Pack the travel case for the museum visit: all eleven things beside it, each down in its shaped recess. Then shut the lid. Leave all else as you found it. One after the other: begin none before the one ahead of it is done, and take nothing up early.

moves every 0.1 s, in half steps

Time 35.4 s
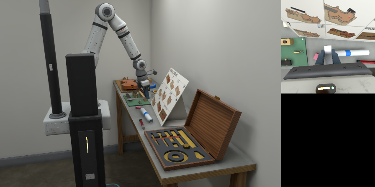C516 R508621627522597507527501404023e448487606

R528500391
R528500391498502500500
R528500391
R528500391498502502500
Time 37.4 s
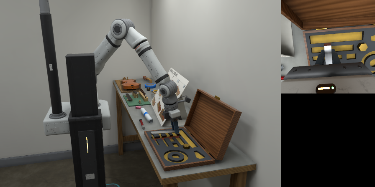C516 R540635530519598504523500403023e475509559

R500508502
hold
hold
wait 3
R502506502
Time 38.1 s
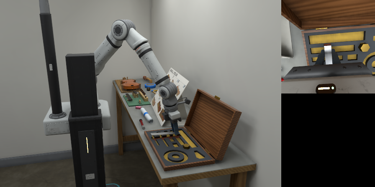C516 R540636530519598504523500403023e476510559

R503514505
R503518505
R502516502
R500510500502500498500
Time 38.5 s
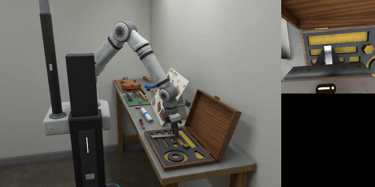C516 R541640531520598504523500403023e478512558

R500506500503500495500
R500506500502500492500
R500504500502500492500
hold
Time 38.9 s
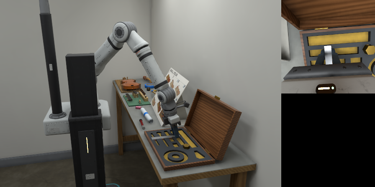C516 R541641531524597506523500403023e477512557

R500500500500500498500
hold
hold
R498500500500500500510
R498500500500500500506
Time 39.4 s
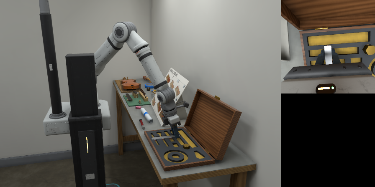C516 R541641531525597506523500403023e477512557

hold
hold
hold
hold
R499472504
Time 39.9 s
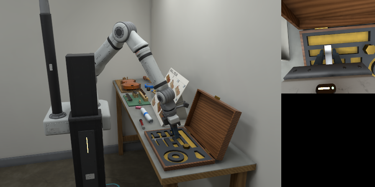C516 R541641531525597506523500403029e477512557

R498442510500500500512
R488422530498500502500
R477420552497500504500
R470434576499502506500
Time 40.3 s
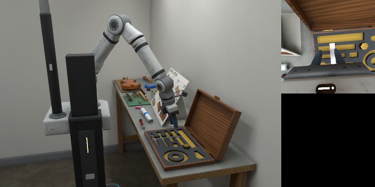C516 R538627537524597505523499403041e469502564

R465452589499502506500
R464468597497500505500
R465478601497500505500
R470486606499500506500
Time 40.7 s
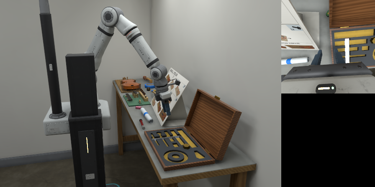C516 R531619558520598502522498403041e460493578

R474490607499500506500
R476492607497502504500
R478492608497502504500
R480494608499500506500
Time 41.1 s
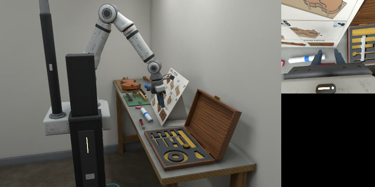C516 R526617581518598500521496402041e455489589

R480494606499500506500
R482494607497502504500
R482494609497502504500
R482494609499500504500
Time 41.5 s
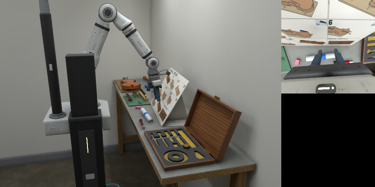C516 R522615605514599497520494402041e453488599

R484494609499500504500
R484494609497502505500
R486494609497502505500
R488494610499500506500
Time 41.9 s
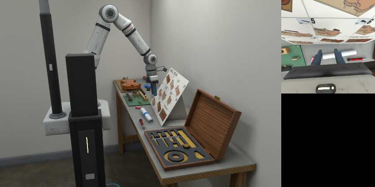C516 R519614628511599494520492402041e452489609

R486494607499502506500
R488492608497502504500
R490492610497502504500
R492494611499502506500
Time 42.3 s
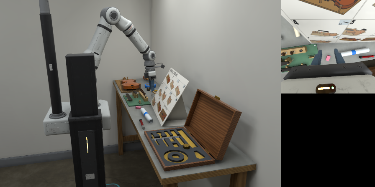C516 R516612652508599492518490402041e454492620

R496496609499500506500
R502498609497500504500
R508502608497502504500
R529512600499500504500
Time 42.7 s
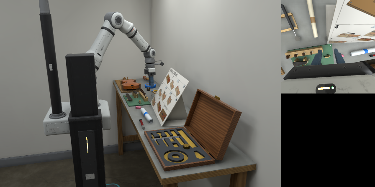C516 R517612676505599489518489402041e458499633

R549524590499500504500
R567538569499500504500
R580548549
R584552528502500500500
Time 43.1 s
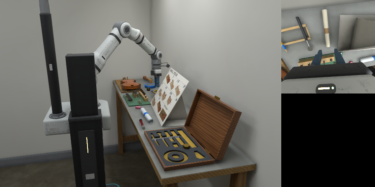C516 R528618691502599488518488402041e470514645

R577552512
R561544502504500501500
R541532498
R521516496
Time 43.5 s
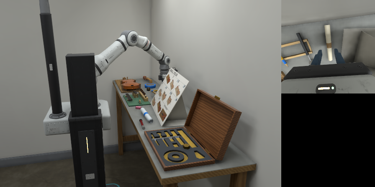C516 R543628693501599490518490402041e480526648

hold
hold
hold
hold
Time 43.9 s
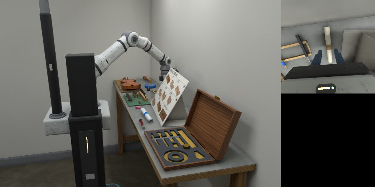C516 R544629693501599490518490402041e480527648

R499520494500498498500
R498542489
R500552490500498500500
R501548494
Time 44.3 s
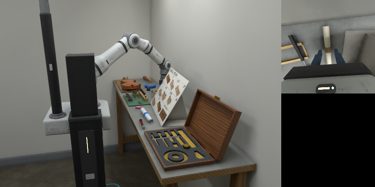C516 R544638691502599490519490402041e481529648

R501538496
R499526496
R498514498
R500504500
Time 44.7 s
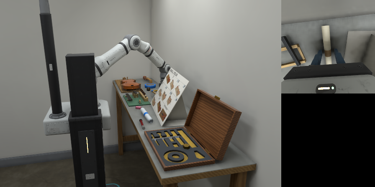C516 R544643691502599490519490402041e483532649

hold
R500500500500500500476
hold
hold
hold
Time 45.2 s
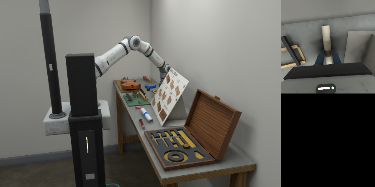C516 R544643691502599490519490402022e483532649

hold
hold
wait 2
R498472500
R494446501
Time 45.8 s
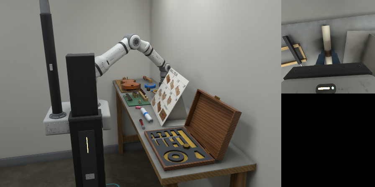C516 R544639691502599490519490402021e482531649

R481432504498504500500
R464430505498508500500
R448424504500510500500
R435420497500512500500
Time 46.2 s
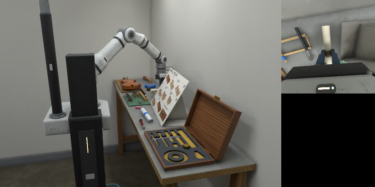C516 R535623692502599490513489401021e475519646

R422424490500514500500
R414434482502516500500
R410444469502518498500
R414454454502520498500
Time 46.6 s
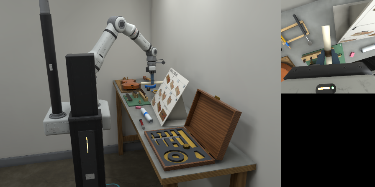C516 R516610687503600491501491400021e461503639

R428466434502522498500
R444478415502524498500
R468490399502526498500
R488498391502526498500
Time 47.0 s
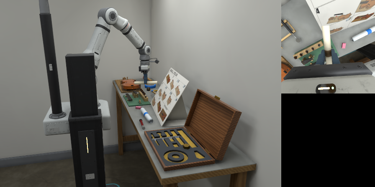C516 R506606668503600493482494402021e449492626

R502506390500526498500
R508508389500524498500
R512510390500524498500
R516510391500524498500
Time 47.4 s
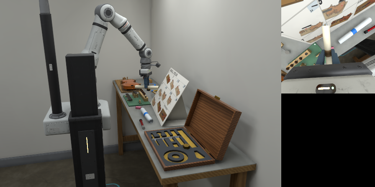C516 R507608643503600494464495407021e446487614

R518510391500524498500
R520510392500524498500
R520510392498522500500
R522510392498522500500
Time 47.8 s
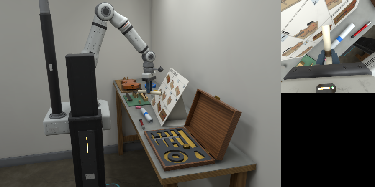C516 R511610620503600494449496414021e447486605

R522510392500522498500
R524508391500524498500
R524508391500524500500
R526510393500522500500
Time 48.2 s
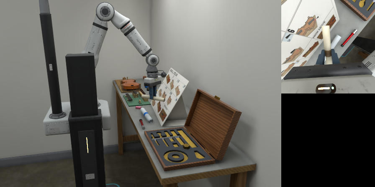C516 R516612596502600495434498425021e450487597

R528510393500522498500
R530508392500524498500
R534510393500524500500
R538512395500522500500
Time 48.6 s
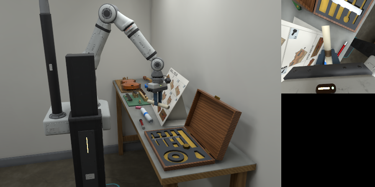C516 R522614573502600496422499437021e456489588

R542514396500522500500
R544514397502524500500
R547516399502524500500
R547520401502524500500
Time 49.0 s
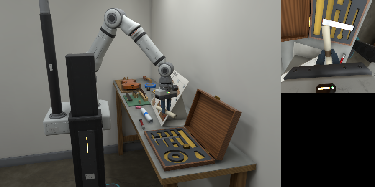C516 R531618551500600498412499452021e465496577

R546526403502524500500
R546534405502526500500
R542550417502524500500
R534562432500522498500
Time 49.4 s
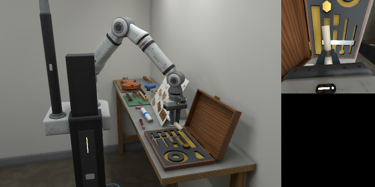C516 R540627532499600500405500469021e475507564

R522558453498518498500
R512544474498512500500
R506522491500506500500
hold
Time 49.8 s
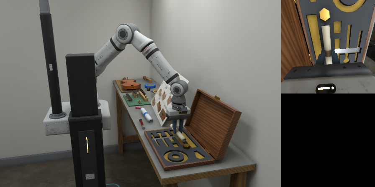C516 R542634526500600500403500477021e481514559

hold
hold
hold
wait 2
R500510500
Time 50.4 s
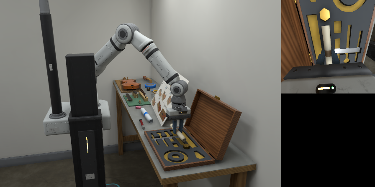C516 R542634526500600500403500477021e481514559

R498520500
R498520500
R500516500
R500512500
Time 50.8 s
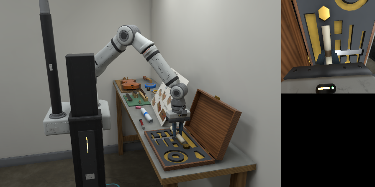C516 R542638526500600500403500477021e482516558

R500510500
R500506500
hold
hold
R500500500500500500510
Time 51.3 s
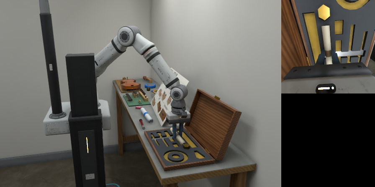C516 R542640526500600500403500477021e483517558

R500500500500500500506
hold
hold
hold
hold
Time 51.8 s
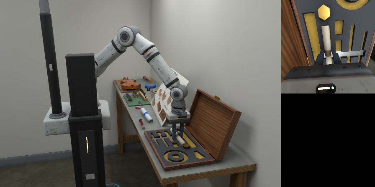C516 R542640526500600500403500477027e483517558

R500470502
R497440504500500500503
R488420520500498500500
R477420540500494500500
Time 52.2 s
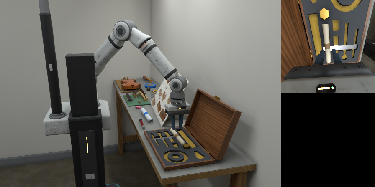C516 R540627529500600500403500476030e478511561

R464444566500486500500
R450474586500478500500
R446494595500474500500
R445498597500474502500
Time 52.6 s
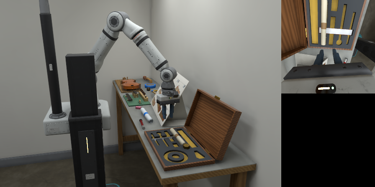C516 R532622545501600500407501462030e469499571

R443500597500476502500
R443500597502476500500
R443500597502474500500
R445498597502474500500
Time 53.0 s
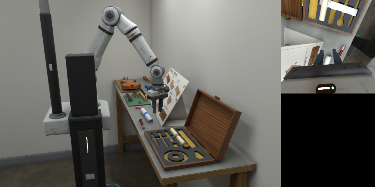C516 R518622569500600500418500443030e461493582

R447498599500476500500
R449500600500476500500
R453500601502474502500
R457500601502474502500
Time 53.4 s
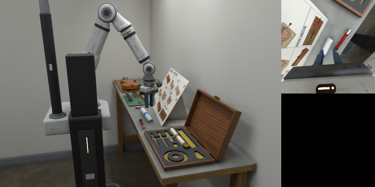C516 R509622588500600499428500430030e454488592

R458500604502476500500
R462500605502476500500
R466498605502474500500
R470498608502474500500
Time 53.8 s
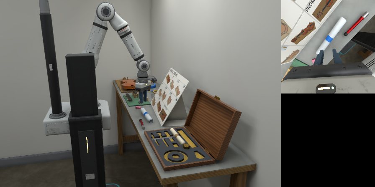C516 R501622611500600499443500418030e449487601

R472500609502474500500
R474500609502476500500
R476500609502476502500
R477500610502474502500
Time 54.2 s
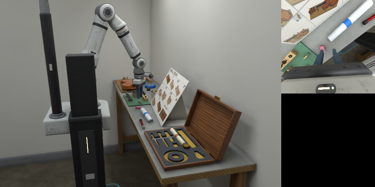C516 R494622637500600499462499408030e447487611

R483500611502474500500
R493500613502476500500
R505502613502476500500
R517502614502474500500
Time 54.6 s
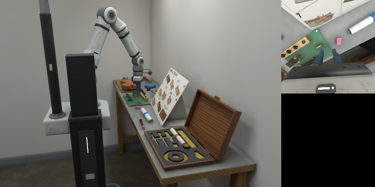C516 R493622661500600500480500402030e448490622

R531500608502474500500
R544500605502474500500
R557500600502474500500
R567502593500474500500
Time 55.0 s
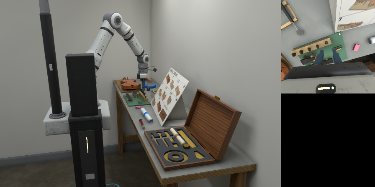C516 R504622683500600500500500400030e455498635

R572502586500476500500
R574502585502476500500
R574500585502474500500
R573500582502474498500
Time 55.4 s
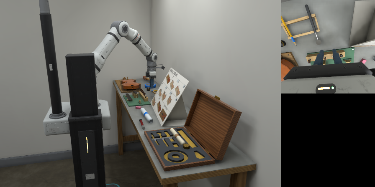C516 R520622702500600500519500402030e465510646

R573504580502474498500
R566510575500476500500
R543524548500486500500
R518534520
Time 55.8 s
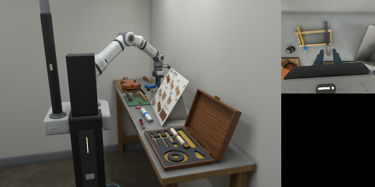C516 R532625715499600499532499405030e473526655

R504522503
hold
hold
R500500500
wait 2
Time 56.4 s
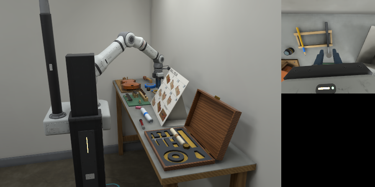C516 R532627715500600500532500405030e474528655

R500522500
R500542498
R500552498
R502548500
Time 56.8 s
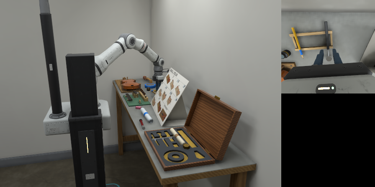C516 R532635715500600500532500405030e475531657

R500540500
R500526500
R498512498
hold
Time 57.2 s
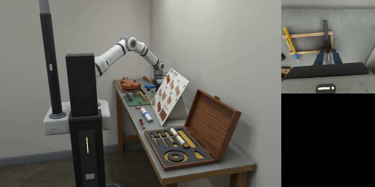C516 R532641715500600500532500405030e477534658

R500500500
R500500500500502500470
hold
hold
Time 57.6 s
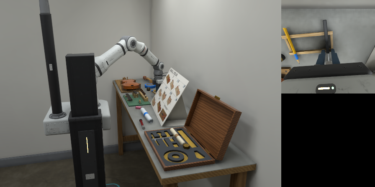C516 R532641715500600500531500405016e477534658

hold
hold
hold
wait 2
R502472500
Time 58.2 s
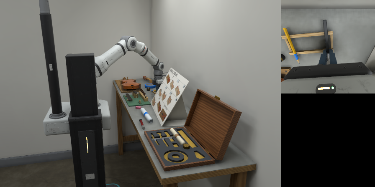C516 R532641715500600500531500405009e477534658

R500442500
R489416492
R475408481
R453426460500510498500
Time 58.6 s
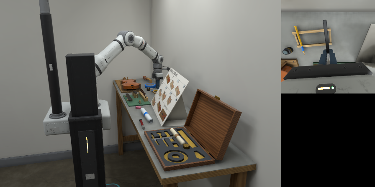C516 R530625713500600500531500405009e472524654

R432456441500522498500
R420480433498526500500
R418492430498526500500
R419498428500528498500
